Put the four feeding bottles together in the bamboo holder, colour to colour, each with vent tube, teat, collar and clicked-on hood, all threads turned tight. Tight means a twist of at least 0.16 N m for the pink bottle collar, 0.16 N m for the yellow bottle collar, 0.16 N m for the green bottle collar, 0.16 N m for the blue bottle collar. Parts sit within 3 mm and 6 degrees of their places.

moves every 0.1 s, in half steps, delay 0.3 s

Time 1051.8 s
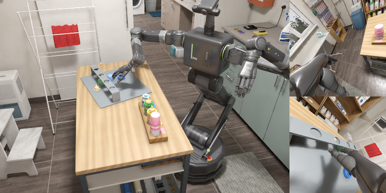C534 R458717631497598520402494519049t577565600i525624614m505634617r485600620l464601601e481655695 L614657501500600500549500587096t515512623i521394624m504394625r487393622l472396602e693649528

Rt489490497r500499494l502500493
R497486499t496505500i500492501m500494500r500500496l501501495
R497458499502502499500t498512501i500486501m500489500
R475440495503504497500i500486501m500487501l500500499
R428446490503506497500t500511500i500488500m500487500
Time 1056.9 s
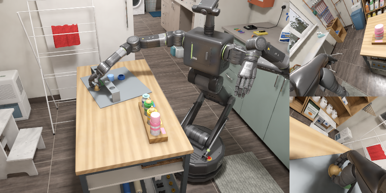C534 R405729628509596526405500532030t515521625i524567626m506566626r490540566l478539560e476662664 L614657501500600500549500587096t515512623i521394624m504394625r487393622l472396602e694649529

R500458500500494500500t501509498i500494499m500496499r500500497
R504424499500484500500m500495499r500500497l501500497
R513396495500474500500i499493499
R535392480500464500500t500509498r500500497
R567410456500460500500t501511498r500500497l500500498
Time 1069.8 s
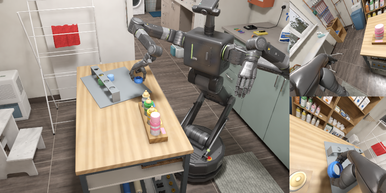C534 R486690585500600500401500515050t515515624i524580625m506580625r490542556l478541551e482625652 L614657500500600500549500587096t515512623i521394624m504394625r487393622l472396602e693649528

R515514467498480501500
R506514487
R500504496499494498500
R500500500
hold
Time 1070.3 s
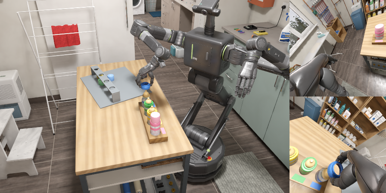C534 R497689564500600500401500485050t515515624i524580625m506580625r490542556l478541551e486624637 L614657500500600500549500587096t515512623i521394624m504394625r487393622l472396602e693649528

R499500503498502501500
hold
hold
hold
hold
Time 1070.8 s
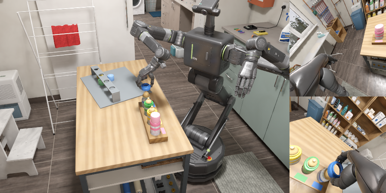C534 R497690563500600500401500483050t515515624i524580625m506580625r490542556l478541551e486625636 L614657500500600500549500587096t515512623i521394624m504394625r487393622l472396602e693649528

hold
R500498504
hold
R500498504
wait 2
R500514506
R501530508499498498500
R500540506
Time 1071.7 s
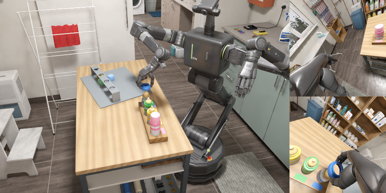C534 R497690563500600499401500484050t515515624i524580625m506580625r490542556l478541551e486625637 L614657500500600500549500587096t515512623i521394624m504394625r487393622l472396602e693649528

R499536503499500498500
R501536502
R501534502
R501532502
R499530503
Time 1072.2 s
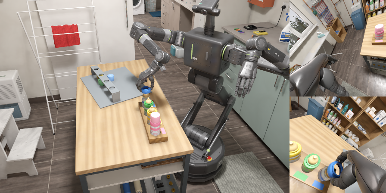C534 R497696564501600499401501483050t515515624i524580625m506580625r490542556l478541551e485628636 L614657500500600500549500587096t515512623i521394624m504394625r487393622l472396602e693649528

R499528503
R499524503
hold
hold
R499506503
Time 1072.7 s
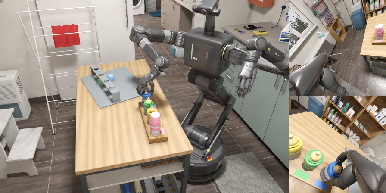C534 R497704564501600499401501483050t515515624i524580625m506580625r490542556l478541551e484633635 L614657500500600500549500587096t515512623i521394624m504394625r487393622l472396602e693649528

hold
hold
R500506504502524499500t504545484i498476495m500477493r499501500
R500506504502552499500t505548482i498474495m500475492e520504456
R501506502500586500500t506551480i497472494m499472491l500501499
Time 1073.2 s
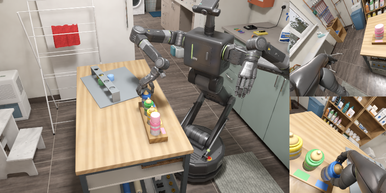C534 R497706564501600499401500483050t515515624i524580625m506580625r490542556l478541551e484634634 L614657500500600500549500587096t515512623i521394624m504394625r487393622l472396602e693649528

R501506502500608500500e542502425 Le501500502
R501506502502622499500e553488425
R499506503501626497500t506551479
R501506502499628498500e534522447
R501506502500628500500
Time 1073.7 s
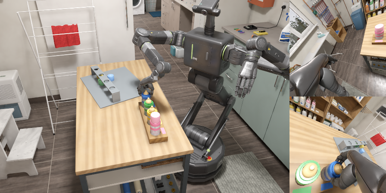C534 R497706564500600498406501533049t515515624i525579625m506580625r490543556l478542551e489634624 L614657500500600500549500587096t515512623i521394624m504394625r487393622l472396602e693650528

R501506502500626500500
R501506502499626498500
R499506503499624498500
R499506503499626498500
R499506503499626498500
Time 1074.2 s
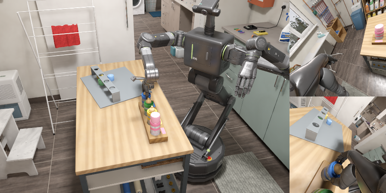C534 R497706564498600499495501600049t515515624i524579625m505579625r490543556l478542551e497638612 L614657500500600500549500587096t515512623i521394624m504394625r487393622l472396602e693649528

R499506503499628498500
R497506503499628498500
R499506503499626498500
R497506503498626501500
R499506503498622501500
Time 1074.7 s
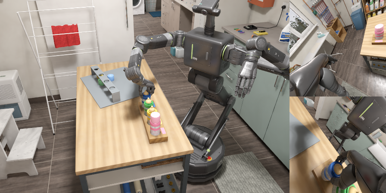C534 R497706564498600501585501552049t515515624i524579625m505579625r490543556l478542551e491645619 L614657500500600500549500587096t515512623i521394624m504394625r487393622l472396602e693649528

R499506503497602499500
R497506503499578498500
R499506503499544498500
hold
R499506503500504500500
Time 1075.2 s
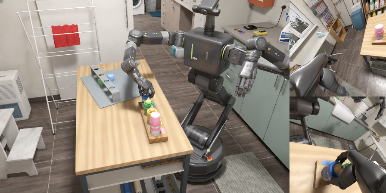C534 R497706564499600501591501459049t515515624i524579625m505579625r490543556l478542551e479643643 L614657501500600500549500587096t515512623i521394624m504394625r487393622l472396602e693649528

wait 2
R499502503t503528494i498486498m501486497
R499500503t500499500i500499500m500499500
R499496503i500501500m500501500
R499494503500496500500t500499500i500502500m499502500
R499494503498476501500t500500499i500502500m500502500
R501496502497450499500t500499500i500503500m500502500
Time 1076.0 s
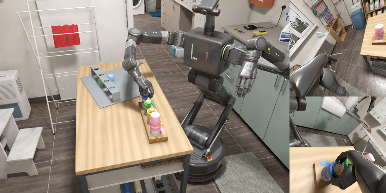C534 R497706564500600501585501447051t515514625i524580625m506580625r490543556l478542551e478642648 L614657500500600500549500587096t515512623i521394624m504394625r487393622l472396602e693649528

R501498502497418499500t500491499i500508500m501508500r500499502l501498503
R501498502499392498500t500489500i500511500m501511500r500498506l500499503
R500498500500378500500t501493500i499507500r500499505l501498506e547510385
R503498501500374500500t501498500i499502500m500503500l500499504
R501498502501374502500t500501500i500497500m500498500r500500502l500500503
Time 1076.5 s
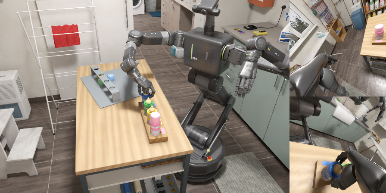C534 R497706564500600500597500476060t514510624i524585625m505584625r490543557l478542551e480644641 L614657501500600500549500587096t515512623i521394624m504394625r487393622l472396602e693649528

R501498504501374502500t500502500i500497500m500497500r500500502l500500502
R500498504503374501500
R499498503501374502500r500500502e541464455
R499498503501374502500m500499500l501500501
R499496503501374502500r500500502
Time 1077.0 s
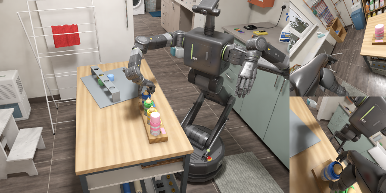C534 R497706564500600499569500572072t515503624i524590625m506591625r490541563l478540557e491646618 L614657500500600500549500587096t515512623i521394624m504394625r487393622l472396602e693649528

R501498502501374502500r500499501e505456507
R499498503501376502500r500499501l500499501
R499498503500374500500
R499496503500374500500
R500496504500376500500
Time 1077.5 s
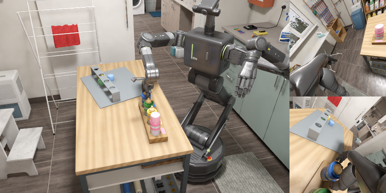C534 R497706564500600500479500598070t515504624i524589625m506590625r490541565l479540559e497637613 L614657500500600500549500587096t515512623i521394624m504394625r487393622l472396602e693649528

R501498504500378500500
R501500502500378500500
R501498502500376500500
R499498503500376500500
R499498503500376500500
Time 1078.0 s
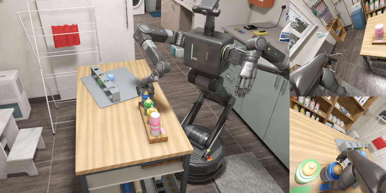C534 R497706564500600500402500517070t515504624i524589625m506589625r490540566l478539560e491627625 L614657500500600500549500587096t515512623i521394624m504394625r487393622l472396602e693650528

R499498503499384498500
R499498503499392498500e478512585
R498498501497406499500
R496498501497422499500
R496498500497450499500e499498520
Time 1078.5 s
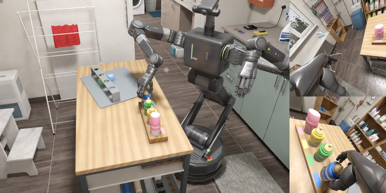C534 R497706564500600501436501423070t515504624i524589625m506589625r490540566l478539560e481628649 L614657501500600500549500587096t515512623i521394624m504394625r487393622l472396602e693650528

R496498500497476499500
hold
hold
hold
Rt500504500i500497500m500497500
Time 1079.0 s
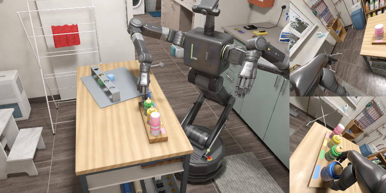C534 R497705564499600500488500401070t515504624i524589625m506589625r490540566l478539560e480628659 L614657500500600500549500587096t515512623i521394624m504394625r487393622l472396602e693649528

Rt500506500i500495500m500495500
Rt500506500m500495500
Rt500505500i500495500m500495500
Rt500505500i500495500m500495500
Ri500495500m500495500
Rt500499500i500495500m500495500
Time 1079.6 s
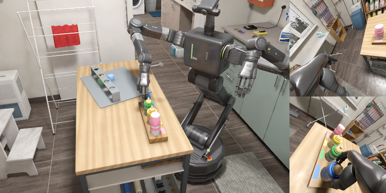C534 R497706564500600499488499401062t515508624i524586625m506586625r490540566l478539560e479628659 L614657500500600500549500587096t515512623i521394624m504394625r487393622l472396602e693649528

Rt500501500i500499500m500499500
Rt501522497i499491499m500491498r500500499l501501499
Rt503542489i498482497m500483495r500500497l501500497
R499500503502506499500t505551482i498475495m500477492l501501497
R499504503502526499500i498475494m500476492r500500497
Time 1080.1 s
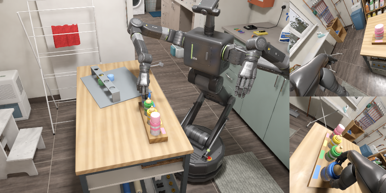C534 R497706564500600499488499401054t515510624i524580626m506580626r490540566l478539560e479628659 L614657500500600500549500587096t515512623i521394624m504394625r487393622l472396602e693649528

R501508502500552500500t505550481i498472493m499474491r500500497l501501498e499514479
R501510502500582500500i497472493l500500498e497526463
R499510503500608500500r500500497l500500498
R499510503500622500500
R499510503502624499500t507550480r500501497l500501498
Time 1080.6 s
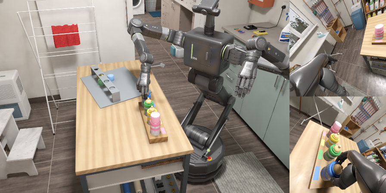C534 R497706564500600500472500404049t515515624i525580625m506579625r490540562l479540556e479629657 L614657501500600500549500587096t515512623i521394624m504394625r487393622l472396602e693649528

R496510501502626499500e540500385
R497510503503628501500e547502386
R497510503503628501500r500501498l500501498e548508399
R497510503502626499500e543524414
R497510503502626499500e541526425
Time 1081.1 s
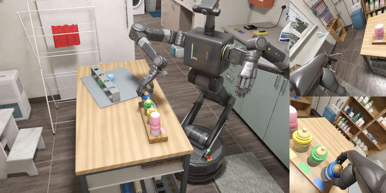C534 R497706564501600499405500470049t514515624i524579625m505579625r490541558l478541553e484631637 L614657501500600500549500587096t515512623i521394624m504394625r487393622l472396602e693649528

R498510505502626499500t507550480r500502499e538528435
R500510504502626499500e531534446
R500510504502626499500e525532459
R499510503502626499500e517532472
R497508503502626499500e507532485
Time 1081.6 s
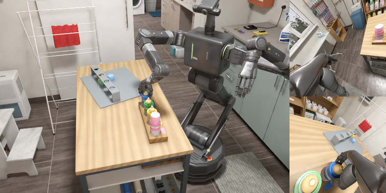C534 R497706564500600499421501562049t514515624i524579625m505579625r490542556l478542551e494634617 L614657501500600500549500587096t515512623i521394624m504394625r487393622l472396602e693649528

R498510505499626498500
R498510505499628498500
R498510505499626498500
R499510503499626498500
R500510504499626498500
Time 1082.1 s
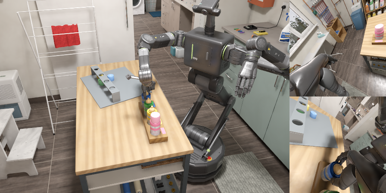C534 R497706564499600500527501596049t515515624i524579625m505579625r490543556l478542551e497641612 L614657500500600500549500587096t515512623i521394624m504394625r487393622l472396602e693649528

R500510504499626498500
R498510505499628498500
R500510504499624498500
R500508504499602498500
R500508504499578498500
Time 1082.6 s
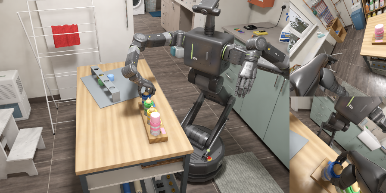C534 R497706564499600500597501523049t515515624i524579625m505579625r490543556l478542551e485643628 L614657500500600500549500587096t515512623i521394624m504394625r487393622l472396602e693649528

R499508503499544498500
hold
hold
hold
R500504504t503528494i498486498m500487497
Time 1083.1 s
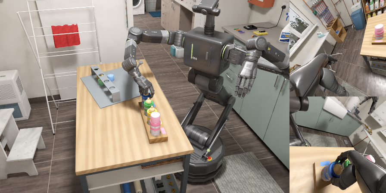C534 R497706564500600500586500448049t515515624i524579625m505579625r490543556l478542551e479640647 L614657501500600500549500587096t515512623i521394624m504394625r487393622l472396602e694649529

R500500504t499500500i500499500m500499500
R500496504t500499500i500501500m500501500
R499494503500496500500t500499500i500502500m500502500
R499496503500476500500t501500500i500502500m500502500
R501500502500450500500t500499500i500503500m500502500
R500502500500418500500t501492499i500508500m500508500r500498504l500499503
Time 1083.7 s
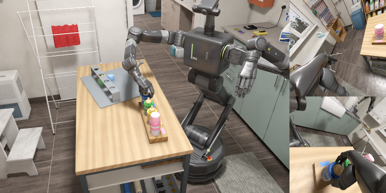C534 R497706564500600500585500447054t514511624i524581625m505580625r490543556l478542551e479639648 L614657500500600500549500587096t515512623i521394624m504394625r487393622l472396602e694649528

R500502500500392500500t500490499i500511500m501511500r500499503
R500500500500378500500t500493500i500507500r500498507l501498506
R501498502500376500500t500498500i500502500m501504500r500500504l501499503e554504393
R501498502500376500500t500501501i500497500m500499500r500500504l500500503
R499496503501376502500m500497500r500500502l500500502
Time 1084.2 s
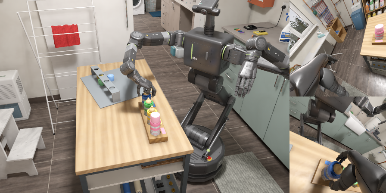C534 R497706564500600500600500496068t515505624i524589625m505588625r490542558l478541553e482643635 L614657500500600500549500587096t515512623i521394624m504394625r487393622l472396602e694649528

R500498504501376502500t500501500r500500502
R500498504501374502500
R499498503501374502500r500499501l501500501
R499498503501374502500r500499501
R499496503501376502500e504458505
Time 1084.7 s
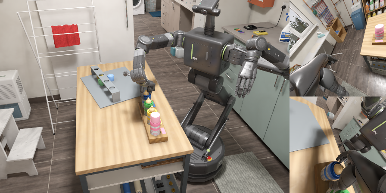C534 R497706564501600499542501591070t515504624i524589625m506590625r490541564l478540558e494644615 L614657500500600500549500587096t515512623i521394624m504394625r487393622l472396602e693649528

R499498503501376502500r500500501l500499501
R499498503501376502500
R501498502500378500500
R501498502500376500500
R500498504500376500500
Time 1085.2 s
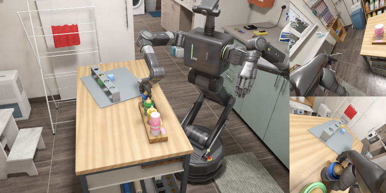C534 R497706564500600500440500580070t515504624i524589625m506589625r490540566l479539559e496635614 L614657500500600500549500587096t515512623i521394624m504394625r487393622l472396602e693650528

R500498504500376500500e464468582
R499498503500378500500
R501498502499378498500
R501498502499378498500
R499498503499384498500e470508598
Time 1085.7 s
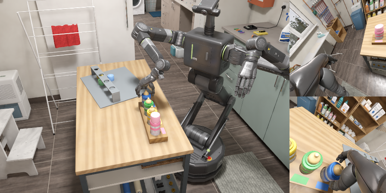C534 R497706564500600500400500495070t515504624i524589625m506589625r490541566l479539560e488627630 L614657500500600500549500587096t515512623i521394624m504394625r487393622l472396602e693650528

R497498503497392499500
R498498501497406499500
R496498501497422499500e488520547
R496496500497450499500
R496498500497476499500
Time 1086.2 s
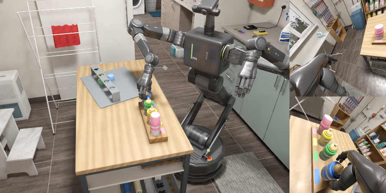C534 R497706564500600501451501413070t515504624i524589625m506589625r490541566l479539560e481627653 L614657501500600500549500587096t515512623i521394624m504394625r487393622l472396602e693649528

hold
hold
Rt500502500
Rt500506500i500495500m500495500
hold
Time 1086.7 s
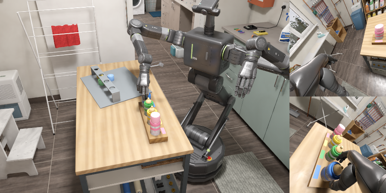C534 R497706564500600500489500401070t515504624i524589625m506589625r490541566l479539560e479630659 L614657500500600500549500587096t515512623i521394624m504394625r487393622l472396602e694649528

Rt500506500i500495500m500495500
Rt500505500i500495500m500495500
Rt500505500i500495500m500495500
Rt500505500i500495500m500495500
Rt500499500i500501500m500499500
Rt501520497i499491499m500492498r500500499l500501499
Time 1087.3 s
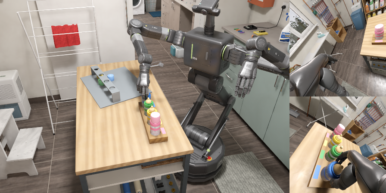C534 R497706564500600500488500401056t515511624i524582625m506582625r490541566l479539560e479630659 L614657500500600500549500587096t515512623i521394624m504394625r487393622l472396602e693649528

Rt503539490i498482497m500483495r500500497l501500497
Rt505551482i498474494m499476492
R499502503500514500500t505548483r500500497l501500497
R499506503502538499500t505549481i498472493m500474492r500500497l501500497
R501510504502570499500e496528472
R501510502502596499500r500500497l500500498e498532449
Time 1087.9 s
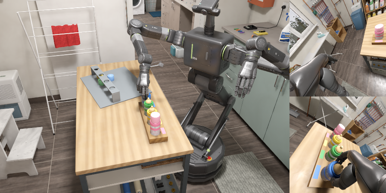C534 R497706564500600500488500401050t515515624i524581625m506580625r490541564l479539557e479630659 L614657500500600500549500587096t515512623i521394624m504394625r487393622l472396602e693649528

R501510502500614500500i497473494l500500498e509522420
R499510503500622500500r499500497e524502397
R499510503500626500500t507550481l500501498
R498510501503626501500e541502387
R498510501503628501500r500501498e547508391
